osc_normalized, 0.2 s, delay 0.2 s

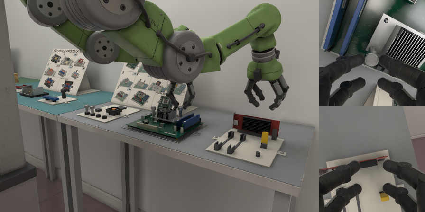R 569 -337 1020, 42 -7 -90, -17 -99 0, 30, tips 18 -23 147, 18 23 147, -18 23 147, -18 -23 147. L 580 -23 959, 6 3 -100, -41 91 0, 18, tips 18 17 146, 18 -18 146, -18 -17 146, -18 16 147. Base. Camera -232 -488 1192, 79 56 -25, 58 -82 1

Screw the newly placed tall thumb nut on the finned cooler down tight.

[0.000, 0.000, 0.000, 0.000, 0.000, 0.000, 0.53, 0.000, 0.000, 0.000, 0.000, 0.000, 0.000, 0.000, 0.000, 0.000, 0.000, 0.000, 0.000, 0.001, -0.002, -0.003, 0.001, -0.013, 0.021, 1.00, 0.000, -0.111, -0.091, 0.000, 0.146, -0.148, 0.000, 0.140, -0.134, 0.000, -0.138, -0.135, 0.000, 0.000, 0.000]
